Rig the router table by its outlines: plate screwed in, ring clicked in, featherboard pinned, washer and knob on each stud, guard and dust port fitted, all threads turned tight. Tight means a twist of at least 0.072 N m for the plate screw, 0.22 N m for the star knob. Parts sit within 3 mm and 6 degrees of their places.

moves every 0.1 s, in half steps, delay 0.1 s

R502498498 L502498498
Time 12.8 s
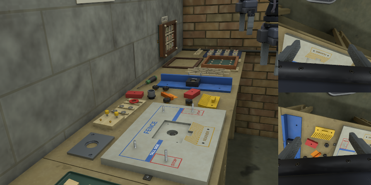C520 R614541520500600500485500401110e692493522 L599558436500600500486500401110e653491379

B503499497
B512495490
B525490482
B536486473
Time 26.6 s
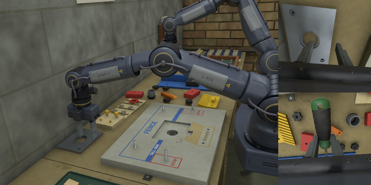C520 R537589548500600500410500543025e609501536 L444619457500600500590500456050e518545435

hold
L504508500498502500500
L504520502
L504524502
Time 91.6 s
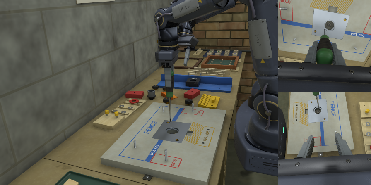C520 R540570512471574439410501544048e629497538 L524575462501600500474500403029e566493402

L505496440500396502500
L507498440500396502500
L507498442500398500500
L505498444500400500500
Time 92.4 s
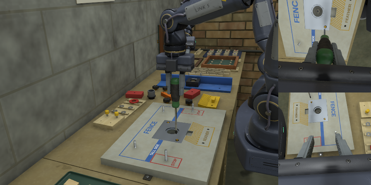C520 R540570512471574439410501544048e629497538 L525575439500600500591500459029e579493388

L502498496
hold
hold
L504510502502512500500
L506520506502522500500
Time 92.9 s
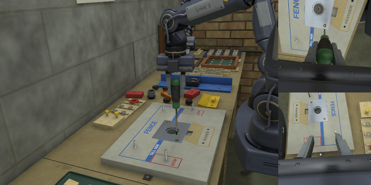C520 R540570512471574439410501544048e629497538 L525575438500600500593500464029e580493387

L506520508502526500500
L504514508500528500500
L504510504500528500500
L502506502500526500500
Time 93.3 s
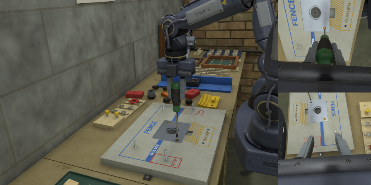C520 R540570512471574439410501544048e629497538 L526579440501600501585500447029e579493388

L502504500500516500500
L502506500
L502510498
L502510498500506500500
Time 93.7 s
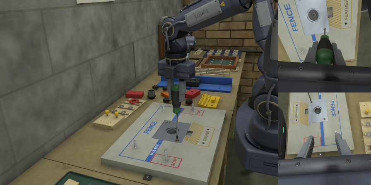C520 R540570512471574439410501544048e629497538 L526581440501600501578500437029e578493389

L502504500500546500500
L502504500500590500500
L502504500500610500500
L502504500502612500500
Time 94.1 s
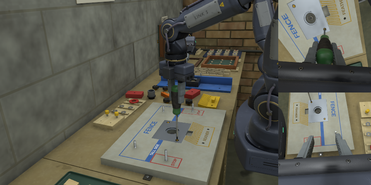C520 R540570512471574439410501544048e629497538 L526582440501600500552500415029e577493390

L502504500502614500500
L502504500500612500500
L502504500500614500500
L502504500500612500500
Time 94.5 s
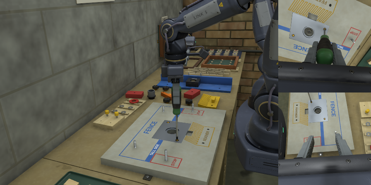C520 R540570512471574439410501544048e629497538 L526582440501600499471500404029e577493390

L504504500502612500500
L504504498502612500500
L504504498500614500500
L502504500500614500500
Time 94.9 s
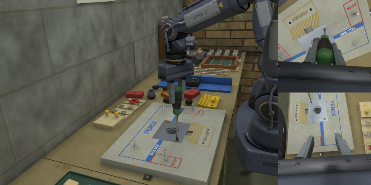C520 R540570512471574439410501544048e629497538 L526582440501600499409500458029e577493389

L502504500500614500500
L502504498500612500500
L504506498500614500500
L502506498500612500500
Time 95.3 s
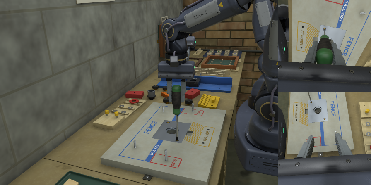C520 R540570512471574439410501544048e629497538 L526582440500600498409500541029e576493389

L502506498500612500500
L502506498500614500500
L502506498500612500500
L502506498500612500500
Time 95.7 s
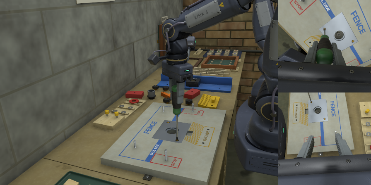C520 R540570512471574439410501544048e629497538 L526582440499600499470501596029e577493389

L502506498500614500500
L502506498502608500500
L502506498502564500500
L502506498500524500500
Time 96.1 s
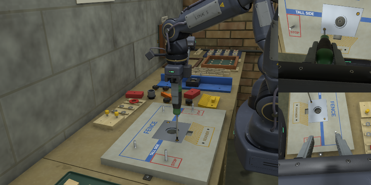C520 R540570512471574439410501544048e629497538 L526582440499600500550500587029e577493388

hold
hold
L504496498
L504488498500492502500
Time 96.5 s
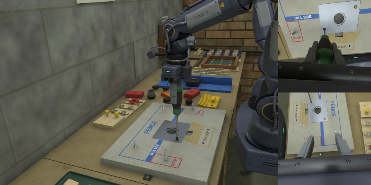C520 R540570512471574439410501544048e629497538 L526582440499600500559500581029e577493388

L504488500500452502500
L502494500500410500500
L502498500500390500500
L502498500500388500500
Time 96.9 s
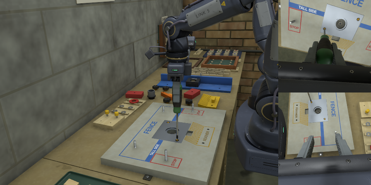C520 R540570512471574439410501544048e629497538 L526580440499600500517500599029e578493388

L502498498500388500500
L502498498500388500500
L502498500500388500500
L502498500500388500500
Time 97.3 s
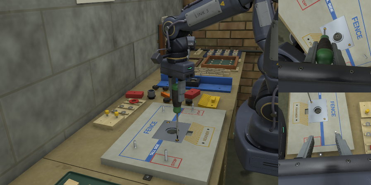C520 R540570512471574439410501544048e629497538 L526580440500600499436501577029e577493388

L500498500500388500500
L500498500500388502500
L502500500500386500500
L502500500500384500500
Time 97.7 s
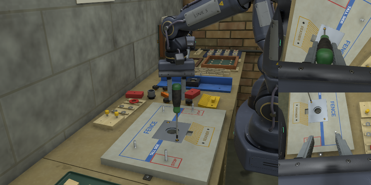C520 R540570512471574439410501544048e629497538 L526580440500600499400500503029e577493389

L502498500500386500500
L502498500500388500500
L502498498500388500500
L502498498500386500500
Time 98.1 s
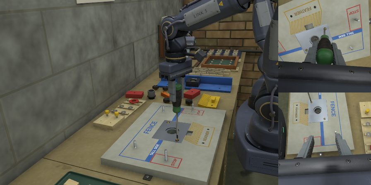C520 R540570512471574439410501544048e629497538 L526580441501600499432500426029e577493389

L502498498500388500500
L502500498500386500500
L502500500500388502500
L502498500500388502500
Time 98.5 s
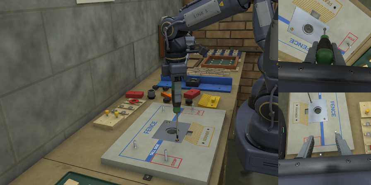C520 R540570512471574439410501544048e629497538 L526580440502600500511500401029e577493389

L502498498500384500500
L502500498500394500500
L502508500500434500500
L502514500500484500500
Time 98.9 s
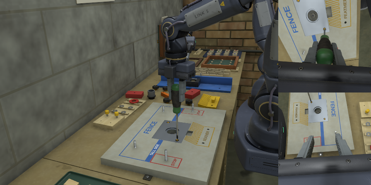C520 R540570512471574439410501544048e629497538 L526581440501600501578500438029e578493389

L500510498500544500500
L502506498502592500500
L502506498502610500500
L502506500500614500500
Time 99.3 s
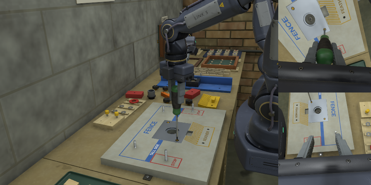C520 R540570512471574439410501544048e629497538 L526582440501600501547500412029e577493389

L502506500500616500500
L502506500500620500500
L502506500502616500500
L502506500502618500500
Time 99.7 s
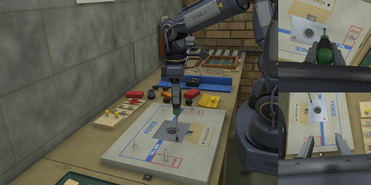C520 R540570512471574439410501544048e629497538 L526582440501600499464500407029e576493389

L502506500502618500500
L504506500500618500500
L504506500500616500500
L504506500502620500500
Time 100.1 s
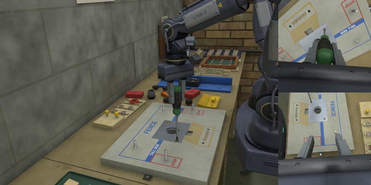C520 R540570512471574439410501544048e629497538 L526582440500600498406500467029e576493389

L502506498502618500500
L502506498502616500500
L502506500500616500500
L504506500500616500500
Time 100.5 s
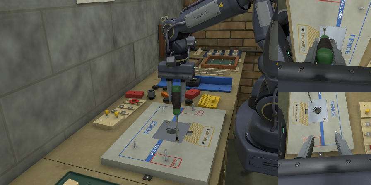C520 R540570512471574439410501544048e629497538 L526582440500600499414500551029e576493389

L504506498500616500500
L504506498502616500500
L502506498500618500500
L502506498500612500500
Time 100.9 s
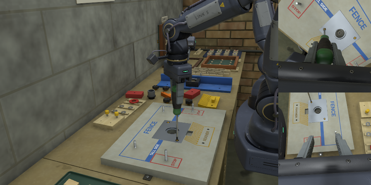C520 R540570512471574439410501544048e629497538 L526582440498600500483500599029e577493388

L502506498500568500500
L502506498500524500500
hold
hold
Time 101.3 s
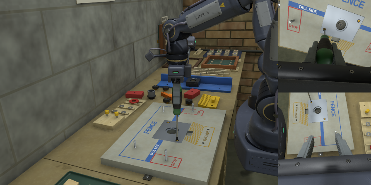C520 R540570512471574439410501544048e629497538 L526582440499600500524500597029e577493388

L502496498500502500500
L502490498500494500500
L502488500500454500500
L504492500500410500500
L502498500500390500500
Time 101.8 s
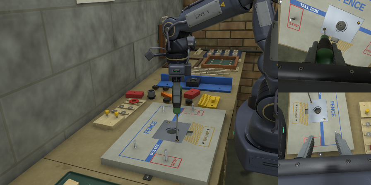C520 R540570512471574439410501544048e629497538 L526581440499600500510500599029e577493388

L502500500500388500500
L502498500500390500500
L502498498500388500500
L502498498500386500500
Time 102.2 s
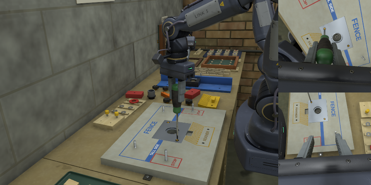C520 R540570512471574439410501544048e629497538 L526580440499600499433500574029e577493388

L502498500500388500500
L500498500500386500500
L500500500500386500500
L502500500500388500500
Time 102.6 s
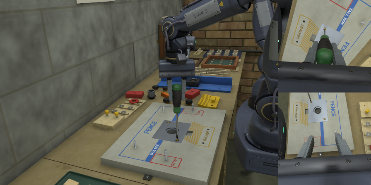C520 R540570512471574439410501544048e629497538 L526580440500600499400500497029e577493388

L502498500500388500500
L502498498500388500500
L502498498500388500500
L502498500500386500500
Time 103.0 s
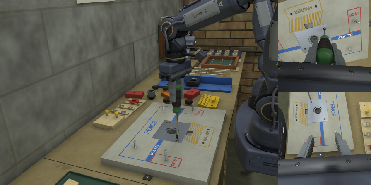C520 R540570512471574439410501544048e629497538 L526580440501600499436500423029e577493389

L502498500500386500500
L502500498500388500500
L502500498500388500500
L502498500500386500500
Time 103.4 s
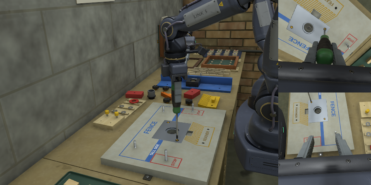C520 R540570512471574439410501544048e629497538 L526580440502600500517500401029e577493389

L502498500500386500500
L502498498500386500500
L502500498500394500500
L502508498500434502500
